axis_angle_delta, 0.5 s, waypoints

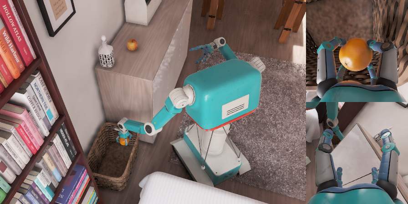R 433 -77 778, -15 99 -7, 99 15 0, 126, tips 0 -73 123, 72 0 123, 0 72 123, -72 0 123. L 361 571 232, 2 8 -100, 100 -6 2, 68, tips 0 39 123, 41 0 123, 0 -43 123, -40 0 123. Camera -793 877 2072, 58 -28 -76, -45 -89 -1

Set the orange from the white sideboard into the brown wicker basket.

right position: 0.0 0.0 -4.5; rotation: -0.24 -0.97 0.05 0.9
left position: 0.0 0.1 -4.4; rotation: 0.01 -0.99 0.16 0.3; gripper: 5.3; thumb: 0.0 -1.5 -0.4; index: -2.1 0.0 -0.5; middle: 0.0 2.1 -0.4; ring: 2.1 0.0 -0.6
